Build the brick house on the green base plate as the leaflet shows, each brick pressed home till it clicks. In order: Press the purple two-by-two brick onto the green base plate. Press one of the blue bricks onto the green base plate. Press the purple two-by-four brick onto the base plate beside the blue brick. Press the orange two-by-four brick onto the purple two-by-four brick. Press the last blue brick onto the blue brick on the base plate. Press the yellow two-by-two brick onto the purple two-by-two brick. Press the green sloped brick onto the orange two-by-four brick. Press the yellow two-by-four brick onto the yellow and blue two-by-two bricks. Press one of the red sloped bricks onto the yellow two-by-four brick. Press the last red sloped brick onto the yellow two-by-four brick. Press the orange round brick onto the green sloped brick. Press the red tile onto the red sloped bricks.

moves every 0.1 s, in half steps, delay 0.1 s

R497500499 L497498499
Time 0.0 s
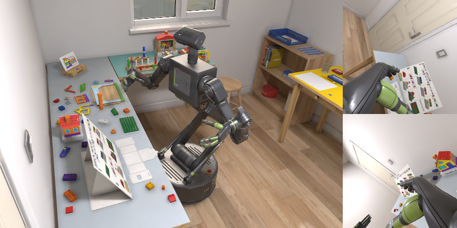C534 R444705643561493421421493439096t515488623i521606624m504606625r487607622l472604602e465758747 L540703523401504516513465593096t515512623i521394624m504394625r487393622l472396602e602754584

R497496499 L497494499
R498484501e500484500 L498484501e500484500
R498470501e503468501 L498470501e499470503
R498456501e500458500 L497456499e500458500
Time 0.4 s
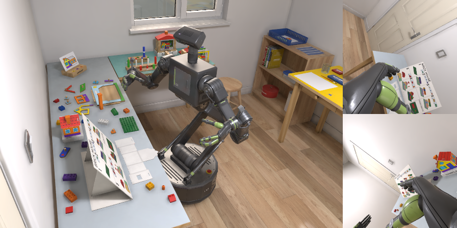C534 R444703644561493421421493439096t515488623i521606624m504606625r487607622l472604602e465757747 L540701524401504516513465593096t515512623i521394624m504394625r487393622l472396602e602753584

R497448499e490454500 L497446499e503452493
R499452498e493456500 L497450499e501454494
R499454498e497456499 L498454501e501456497
R498458501e502458499 L498458501e499458503
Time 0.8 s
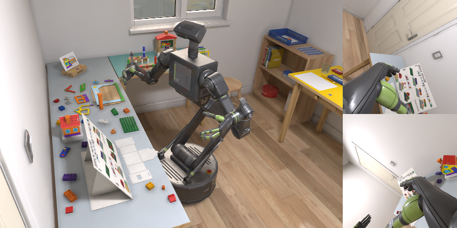C534 R444692643561494421421493439096t515488623i521606624m504606625r487607622l472604602e463748747 L540690523401504516513465593096t515512623i521394624m504394625r487393622l472396602e603743583

R498458501e500458500 L498456501e500458500
R497460499e503460501 L497460499e500460500
R497460499e500458500 L497458499e500460500
R498460501e503460501 L498460501e499460503
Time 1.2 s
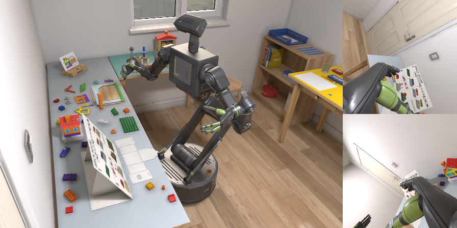C534 R444682643561494421421493439096t515488623i521606624m504606625r487607622l472604602e463736747 L539680523401504516513465593096t515512623i521394624m504394625r487393622l472396602e603732583

R498462501e504460499 L498462501e499462503
R498470501e512464499 L498470501e497466509
hold
hold
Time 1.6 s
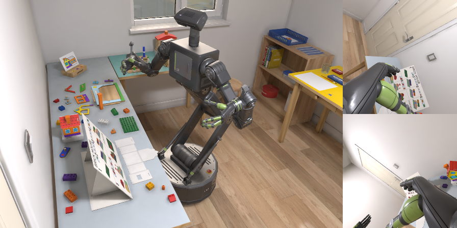C534 R444676643561494421421493439096t515488623i521606624m504606625r487607622l472604602e465729747 L539674523401504516513465593096t515512623i521394624m504394625r487393622l472396602e602725584

hold
L500494500
hold
hold
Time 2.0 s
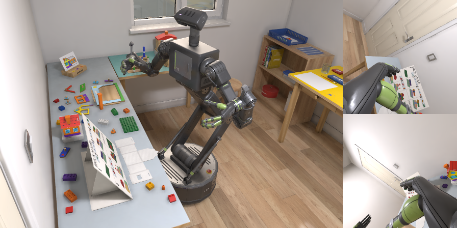C534 R444676643561494421421493439096t515488623i521606624m504606625r487607622l472604602e465730747 L540674523401504516513465593096t515512623i521394624m504394625r487393622l472396602e602725584

B506497500
B518492500
B532486501
B544481501
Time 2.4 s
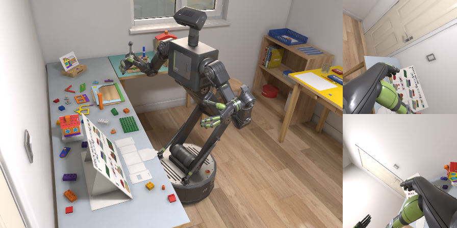C534 R439676642561494421421492439096t515488623i521606624m504606625r487607622l472604602e457730745 L534674522401504516513465593096t515512623i521394624m504394625r487393622l472396602e595725582

B550478501
B550477500
B545479500
B535484501
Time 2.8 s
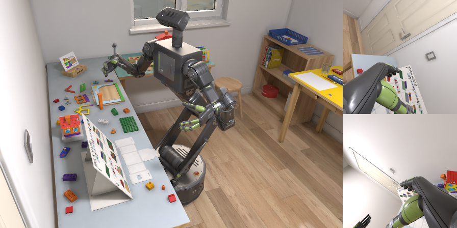C534 R416677636561493421421493439096t515488623i521606624m504606625r487607622l472604602e440730741 L511674516401505516513464593096t515512623i521394624m504394625r487393622l472396602e578725578

R509494503 B521491501
hold
hold
hold
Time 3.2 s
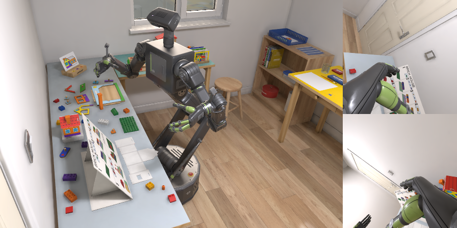C534 R408677634562493421421493439096t515488623i521606624m504606625r487607622l472604602e429730738 L504674514401505516513465593096t515512623i521394624m504394625r487393622l472396602e567725575

hold
hold
hold
hold
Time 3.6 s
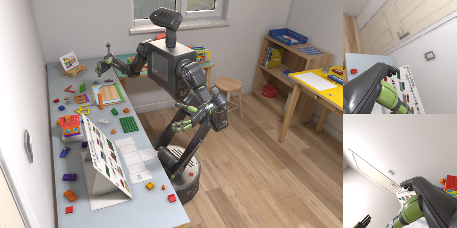C534 R409676634561493421421493439096t515488623i521606624m504606625r487607622l472604602e429730738 L505674515401504516513465593096t515512623i521394624m504394625r487393622l472396602e568725575

hold
hold
hold
Rr500497501
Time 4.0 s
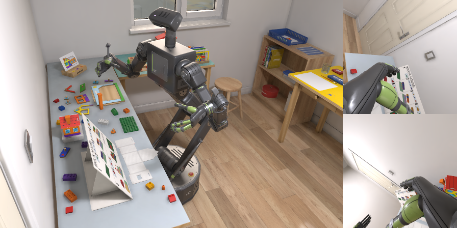C534 R409676634561494421421493439096t515488623i521606624m504606625r487607622l472604602e429730738 L505674515401504516513465593096t515512623i521394624m504394625r487393622l472396602e567725575

Ri501500500m501500500r500476499l501488505
Ri502500500m502500500r501442481l504457504
Ri502500500r502442455l507438480
Rr502466452l505453456
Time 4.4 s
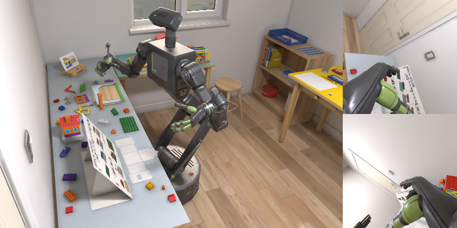C534 R409676634561494421421493439096t515488623i523605624m505606625r488559611l474572608e429730738 L505674515401504516513465593096t515512623i521394624m504394625r487393622l472396602e567725575

Rr501491470l502481458
Rr501499490l501499480
Rl500501493
R497500499501500502500t500508501i500489501m500492500r500501495l501501496
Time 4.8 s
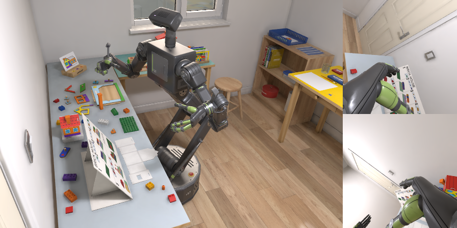C534 R409676634561494421421493439096t515488623i523606624m506606625r490540570l479539562e429730738 L505674515401504516513465593096t515512623i521394624m504394625r487393622l472396602e567725575

R495504496503502508500t500512501i500485501m500488500
R493510490506502515500t500514501i500487500m500488500
R490516482510502525500t500512500i501489500m500488500
R486524476513502532500t500510500i501495500m500488500
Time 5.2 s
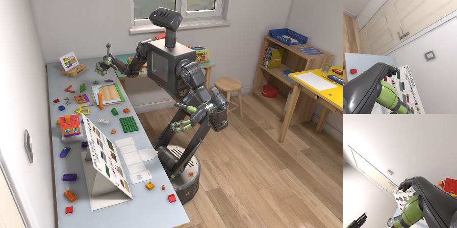C534 R408679632561504421422487439071t515503624i523588625m506591625r490540566l479539559e426728738 L505674515401504516513465593096t515512623i521394624m504394625r487393622l472396602e567725575

R483532468512504535500t500506500i500495500m500495500
R482536464512504535500t500501500i500499500
R481538462512502535500t500509500i499494500m500496500r500500499l500500499
R482538464512502535500t500502500i500499500m500499500r500499500l500500501
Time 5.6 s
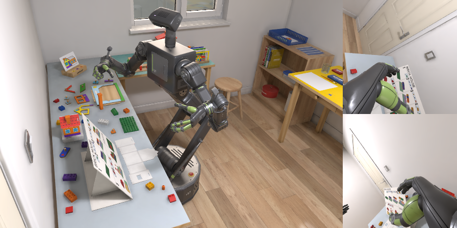C534 R404687624555527421426472439059t515510624i524583625m506585625r490540566l479539559e419726734 L505674514401504515513465593096t515512623i521394624m504394625r487393622l472396602e567725575

R482538464511502536500m501498500l500500501
R482538464511500536500t500497500
R482538464511500536500r500501500
R484538463512500535500
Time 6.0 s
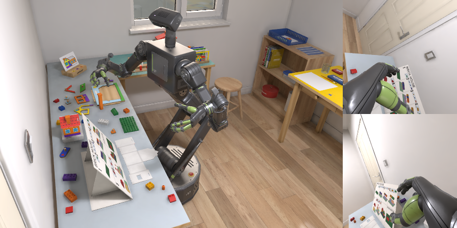C534 R401696617546545424434460436057t515511624i524583625m507583625r490540566l479539560e416726731 L505674514401504515513465593096t515512623i521394624m504394625r487393622l472396602e567725575

R484538463512500535500
R484538463511500536500
R484540463511498536500
R485538464511498536500
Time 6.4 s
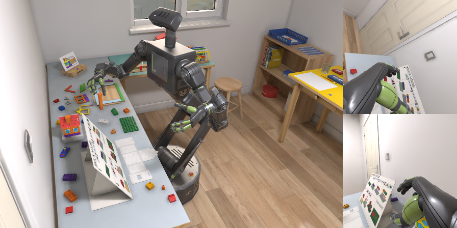C534 R396706608530564429449448431057t515511624i524583625m507583625r490540566l479539560e410726723 L505674514401504515513465593096t515512623i521394624m504394625r487393622l472396602e567725575

R484540463512498535500
R484540463514496534500
R484540463516496533500
R484540463516496533500
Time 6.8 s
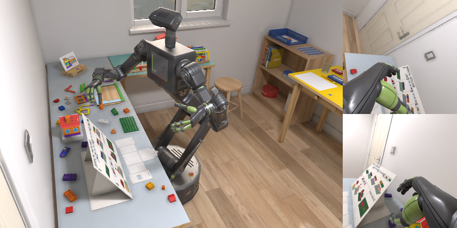C534 R392716600514577437465445424057t515511624i524583625m507583625r490540566l479539560e407725715 L505674514401504515513465593096t515512623i521394624m504394625r487393622l472396602e567725575

R484540463516494533500
R485540461517494535500
R484540463518494533500
R485542461517494532500
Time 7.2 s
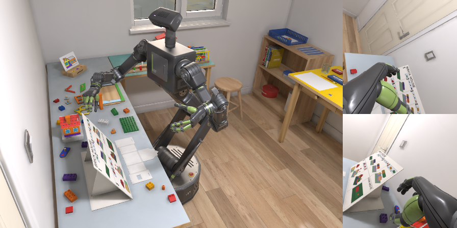C534 R389724592498585447480447417057t515511624i524583625m507583625r490540566l479539560e405724709 L505674514401504515513464593096t515512623i521394624m504394625r487393622l472396602e567725575

R484542463519494531500
R485542461519494531500
R484544460518492526500
R480546458523488518500
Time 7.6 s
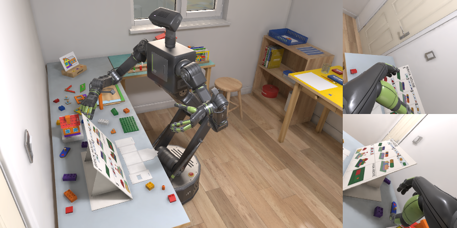C534 R384735583479589460497459409057t515511624i524583625m507583625r490540566l479539560e402723696 L505674514401504515513464593096t515512623i521394624m504394625r487393622l472396602e567725575

R478546457526486506500
R480544458529486497500
R483544461531488493500
R484544467532488490500
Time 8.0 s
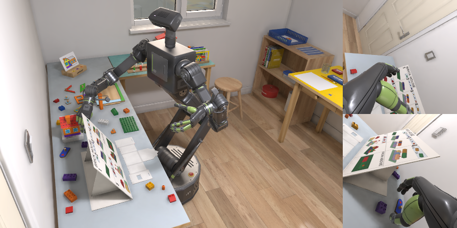C534 R380745575481595476507477403057t515510624i524583625m507583625r490540566l479539560e399718685 L505674514401504515513464593096t515512623i521394624m504394625r487393622l472396602e567725575

R486550473532488490500
R491550480528490491500
R495538489517494493500
R496524498508498497500
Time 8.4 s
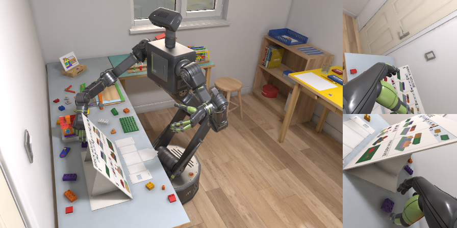C534 R377756570490599497514499401057t515511624i524583625m507583625r490540566l479539560e400709666 L505674514401504515513464593096t515512623i521394624m504394625r487393622l472396602e567725575

hold
R501500502500500500500
hold
hold
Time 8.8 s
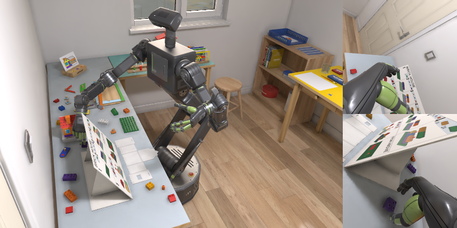C534 R377758570490599499514500401057t515511624i524583625m507583625r490540566l479539560e400709665 L505674514401504516513465593096t515512623i521394624m504394625r487393622l472396602e567725575

R499498503
hold
R499496506
hold
hold
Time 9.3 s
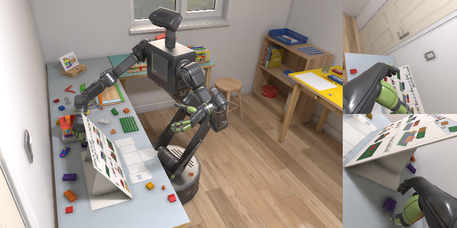C534 R377758570490599499514500401057t515511624i524583625m507583625r490540566l479539560e400709665 L505674514401504516513464593096t515512623i521394624m504394625r487393622l472396602e567725575

hold
R499510503501498502500t500505500i500495500m500495500
R501524504
R501532504i500495500m500495500
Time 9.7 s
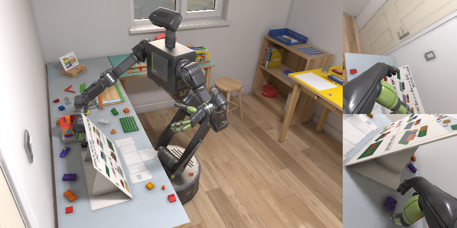C534 R377759570489599499515501401052t515513625i524580625m507580625r490540566l479539560e400709665 L505674514401504516513464593096t515512623i521394624m504394625r487393622l472396602e567725575

R499532503t500504500i500495500m500495500
R499522503498500501500t500504500i500495500m500495500
R501512502t500504500i500495500m500495500
Rt500504500i500495500m500495500
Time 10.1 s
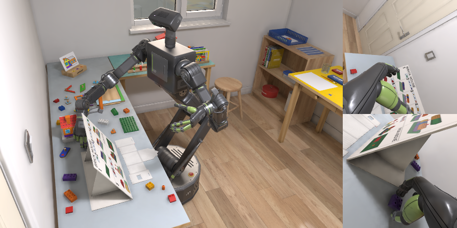C534 R377766570489599499515500401040t515518625i524573625m507573625r490540566l479539560e402711664 L505674514401504516513464593096t515512623i521394624m504394625r487393622l472396602e567725575

Rt500504500i500495500m500495500
Rt500505500i500495500m500495500
R499498503t500505500i500495500m500495500
Rt500505500i500495500m500494500
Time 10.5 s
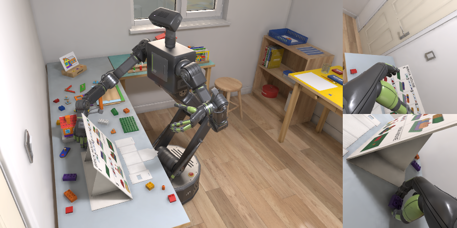C534 R377766570489599499515500401030t515523625i524567626m507567626r490540566l479539560e402711664 L505674514401504516513464593096t515512623i521394624m504394625r487393622l472396602e567725575

Rt500504499i500498499m500498499
Rt501512497i499495498m499496497r500500498l500500498
Rt501520494i499492497m499492496r500500497
Rt501521494i499491497m499491496r500500497l501500497
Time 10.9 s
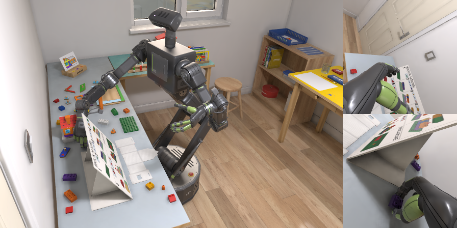C534 R377766570489599499515500401027t515525624i524566625m506566625r490540564l478539558e402711664 L505674514401504516513464593096t515512623i521394624m504394625r487393622l472396602e567725575

Ri499490498m500490497r500500497
R502494503t502519495r500500497l501501498
R503480505498500501500r500500497l501500498
R505462507495498503500i498490497r500500497l500500498
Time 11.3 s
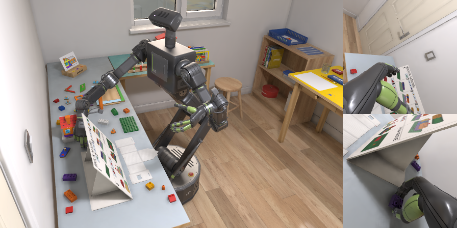C534 R377765570489599498515500401026t515525624i524566626m507566625r490540561l479540555e402712665 L505674514401504516513464593096t515512623i521394624m504394625r487393622l472396602e567725575

R515448514486496507500
R528446527478496510500r500501497l500500498
R545460540472494512500
R556478546468494513500l500501498
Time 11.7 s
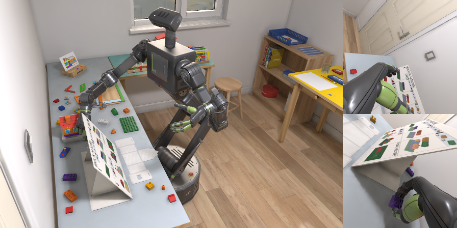C534 R383755574481597483519487403026t515525624i523566625m507566625r490541558l479540553e399716679 L505674514401504516513464593096t515512623i521394624m504394625r487393622l472396602e567725575

R564488550466492514500
R567490554466492514500r500501499l500501499
R567492554465492512500
R568494552466492511500
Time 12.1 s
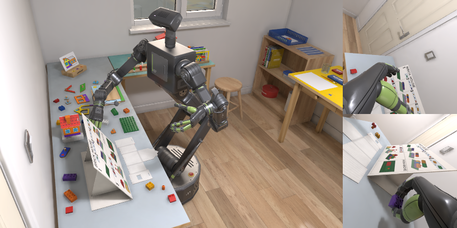C534 R395752583474589462526468409026t515525624i523566625m507566625r490542557l478541552e403724695 L505674514401504516513464593096t515512623i521394624m504394625r487393622l472396602e567725575

R569494554470492509500r499501499l500501499
R569496554479492505500
R566496549498494497500
R559496539518494490500
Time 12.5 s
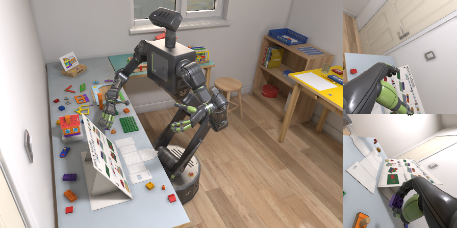C534 R410751594473579445532453418026t515525624i523566625m507566625r490543556l478542551e412730713 L505674514401504516513465593096t515512623i521394624m504394625r487393622l472396602e567725575

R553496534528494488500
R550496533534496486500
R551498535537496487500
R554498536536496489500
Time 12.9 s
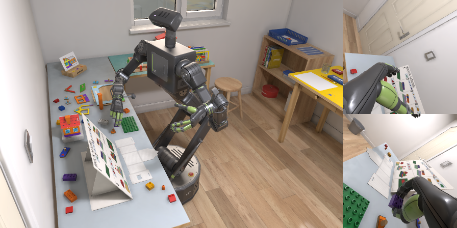C534 R424751603483592465532471410026t515525624i523566625m507566625r490543556l478542551e412730714 L505674514401504516513465593096t515512623i521394624m504394625r487393622l472396602e567725575

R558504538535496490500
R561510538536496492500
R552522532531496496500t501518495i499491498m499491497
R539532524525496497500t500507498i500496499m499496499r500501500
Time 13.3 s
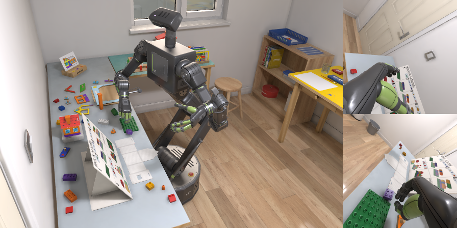C534 R435753610489598486533491406000t517542620i522557623m506557622r490543556l478542551e412731709 L505674514401504516513465593096t515512623i521394624m504394625r487393622l472396602e567725575

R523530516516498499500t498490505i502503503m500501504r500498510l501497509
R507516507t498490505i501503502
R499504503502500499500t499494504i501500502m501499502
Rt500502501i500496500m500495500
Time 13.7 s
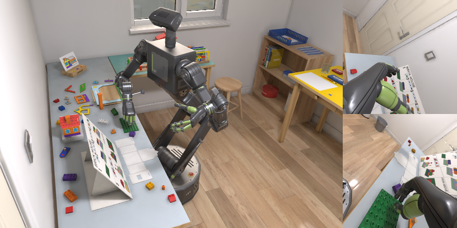C534 R439758613489599496534500406007t515535624i523559625m506557626r490540565l479539559e414732706 L505674514401504516513465593096t515512623i521394624m504394625r487393622l472396602e567725575

Rt500505500m500494500
R500492500t500492500i500509500m500511500
R501468497500504500500t500478500i500520500m500522499
R501440494499508498500t500479500
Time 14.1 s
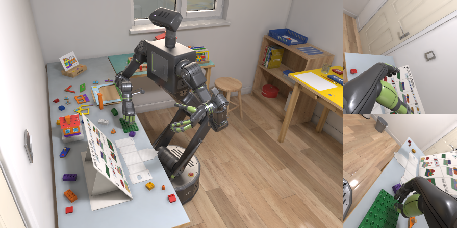C534 R439755613490599496533500406021t515529625i524565625m506565625r490541566l479539560e413732705 L505674514401504516513465593096t515512623i521394624m504394625r487393622l472396602e567725575

R502418492501512497500i500513500m500514500
R502406489499518496500t500495500
R503402483499522496500t500498500
R505408479499524496500
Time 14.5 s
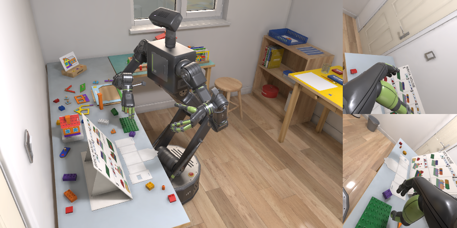C534 R440736610492600496521498402048t515515625i524578625m506578625r490541566l479539560e411730692 L505674514401504516513465593096t515512623i521394624m504394625r487393622l472396602e567725575

R507428471501530494500
R508462465501532494500e498480431
R508518465501532494500e503494473
R505566472499528496500e520520511
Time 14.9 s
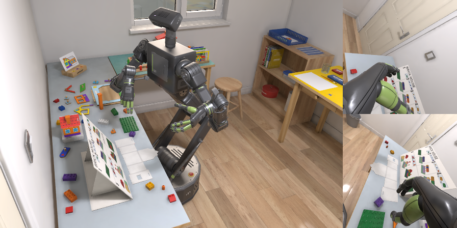C534 R442727604495600498501498400048t515515624i524578625m506578625r490541566l479539560e410727679 L505674514401504515513464593096t515512623i521394624m504394625r487393622l472396602e567725575

R504592481499524496500e533536530
R504596485501522497500
R503596486501520497500e548536535
R502588489499516498500e546532531
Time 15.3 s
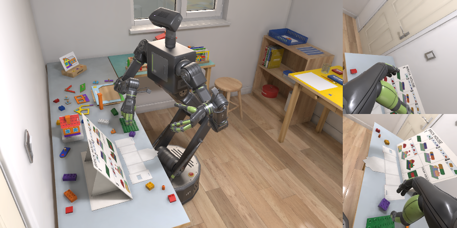C534 R443749599498600500481499402048t515515624i524578625m506578625r490541566l479539560e419735685 L505674514401504516513465593096t515512623i521394624m504394625r487393622l472396602e567725575

R501566494499510498500
R500538500500506500500
R498514501
hold
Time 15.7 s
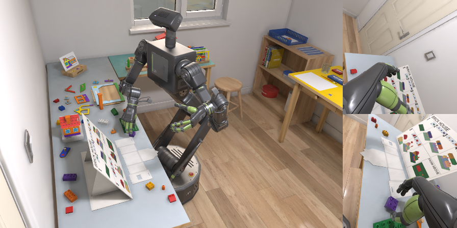C534 R443759598499600500476500403048t515515624i524578625m506578625r490541566l479539560e423738689 L505674514401504516513465593096t515512623i521394624m504394625r487393622l472396602e567725575

hold
hold
R501508502
R501520502
R498526501
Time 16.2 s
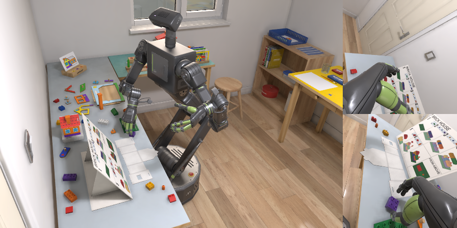C534 R443761598498600500476499403048t515515624i524578625m506578625r490541566l479539560e423738689 L505674514401504516513465593096t515512623i521394624m504394625r487393622l472396602e567725575

R498526501
R499518503
R498510501
R498504501
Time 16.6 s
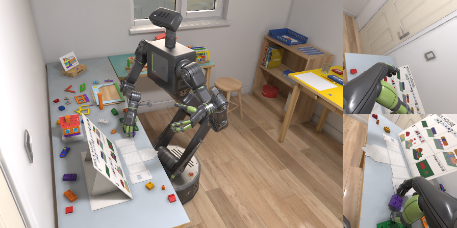C534 R443765598499600500476500403048t515515624i524578625m506578625r490541566l479539560e424739691 L505674514401504516513465593096t515512623i521394624m504394625r487393622l472396602e567725575

hold
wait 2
Rt500506500i500495500m500495500
hold
Rt500506500i500495500m500495500
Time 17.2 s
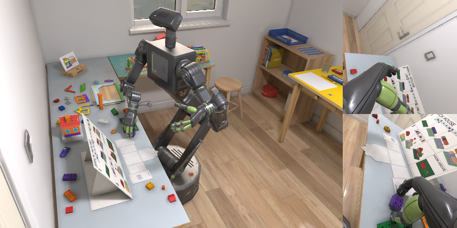C534 R443766598499600500476499403046t515517625i524577625m506577625r490541566l479539560e424739691 L505674514401504516513465593096t515512623i521394624m504394625r487393622l472396602e567725575

Rt500505500i500495500m500495500
Rt500504500i500495500m500495500
Rt500504500i500495500m500495500
Rt500505500i500495500m500495500
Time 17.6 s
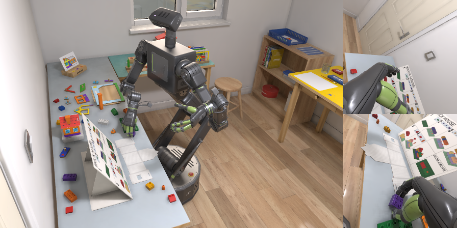C534 R443766598499600500476499403031t515524625i524570625m506570625r490541566l479539560e424739691 L505674514401504516513465593096t515512623i521394624m504394625r487393622l472396602e567725575

Rt500501500i500499500m500499500
Rt501508498i499497499m500497499l500500499
Rt501516495i499493498m500494497r500500497l501500497
Rt502521493i499490497m499491496
Rt502519494r500500497l501501497
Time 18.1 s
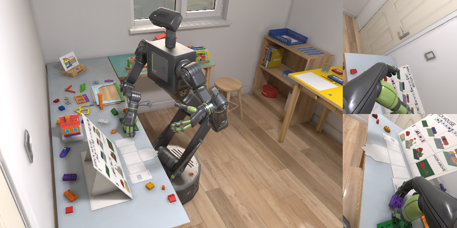C534 R443766598499600500476499403027t515526624i524568625m507568625r490541564l479539558e424739691 L505674514401504516513465593096t515512623i521394624m504394625r487393622l472396602e567725575

Rt502519495i499489497m499490497r500500497l501501497
Rm500490497
Rr500501497l500500498
hold
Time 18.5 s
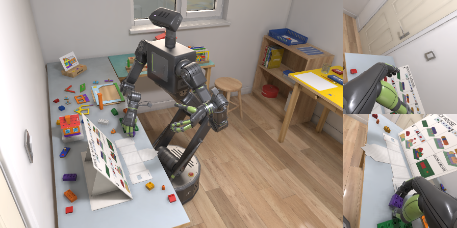C534 R443766598499600500476499403026t515526624i524567625m506567625r490541561l479540554e424739691 L505674514401504516513465593096t515512623i521394624m504394625r487393622l472396602e567725575

Rr500501497l500500498
R498490501
R499476503500498500500
R499460506500492500500r500501498l500501499
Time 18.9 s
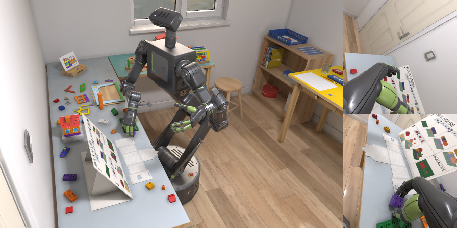C534 R443763598498600500477499403026t515526624i524567625m506567625r490542557l479540552e424738691 L505674514401504516513465593096t515512623i521394624m504394625r487393622l472396602e567725575

R496450512500484500500
R492456523502476499500
R489474530501470497500
R488488535501466497500
